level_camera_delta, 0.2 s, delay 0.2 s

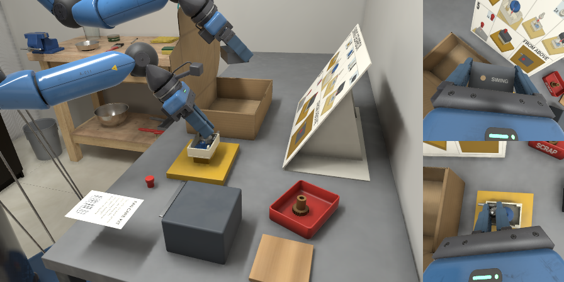R -32 358 710, 60 80 -3, -5 0 -100, 16. L 66 209 861, 66 74 13, 20 0 -98, 87. Base. Camera 447, -3 48 88, 100 6 0

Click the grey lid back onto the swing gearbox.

R500500500500500500518 L500500500500500500490 B500500500
